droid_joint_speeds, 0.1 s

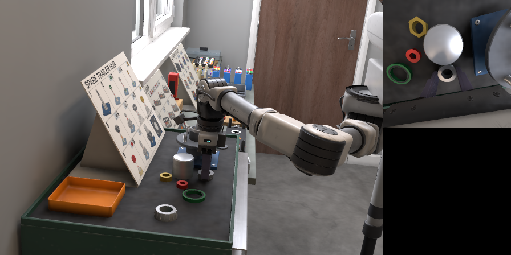R joints -67 97 81 122 79 94 -56, 642 40 25, 0 0 -100, 1 -100 0, 42. Torso joints 647. Base. Camera 582 1265 567, 8 -94 -33, -99 -11 7

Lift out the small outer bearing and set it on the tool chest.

[0.02, -0.01, 0.03, -0.02, 0.02, -0.01, 0.01, 0.50, -0.001, 0.000, 0.000, 0.00]
